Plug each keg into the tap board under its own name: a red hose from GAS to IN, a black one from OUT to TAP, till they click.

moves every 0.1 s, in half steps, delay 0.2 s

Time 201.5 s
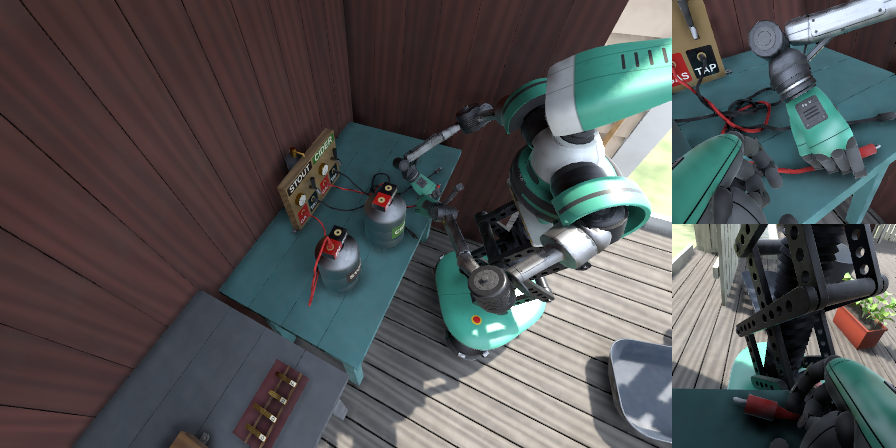C554 R577786489534590527562500422014t517526607i517567608m507543574r490540566l479539560e614720524 L566770457536586535571499429014t517473606i517432607m507456574r490460566l478461559e574704344

L478520523e498510530
Le501506508
R500498500
hold
hold
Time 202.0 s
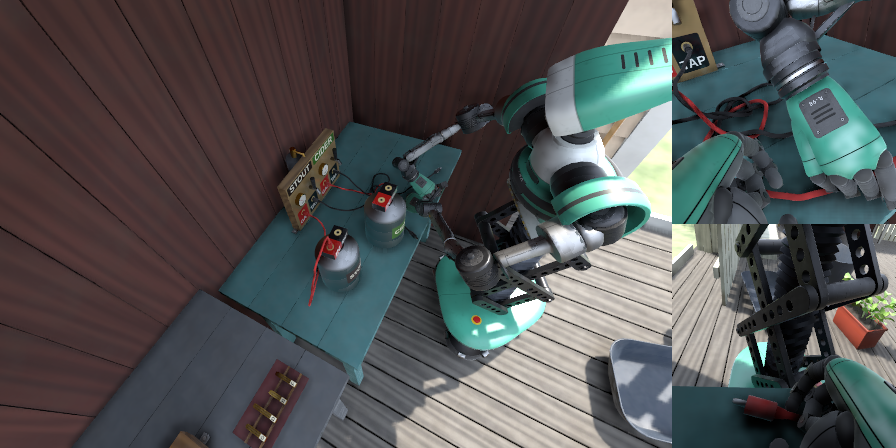C554 R576786489534590527562500422014t517526607i517567608m507543574r490540566l479539560e614720524 L560777466536586536571500430014t517473606i517432607m507456574r490460566l478461559e573707352

hold
hold
L498498499
hold
hold
L500500500
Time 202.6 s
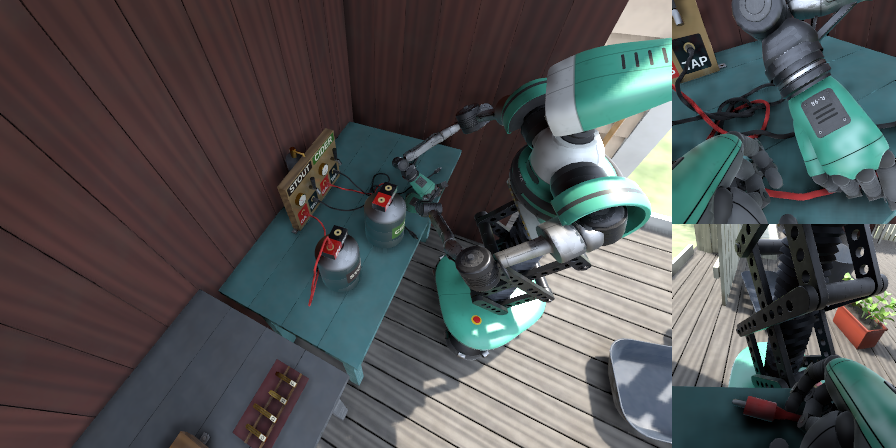C554 R576786489534590527562500422014t517526607i517567608m507543574r490540566l479539560e614720524 L560777465535587536572500430014t517473606i517432607m507456574r490460566l478461559e573707352

hold
L495508512499502502500
L487524534497504503500
L485534539
L490538523
L498532506
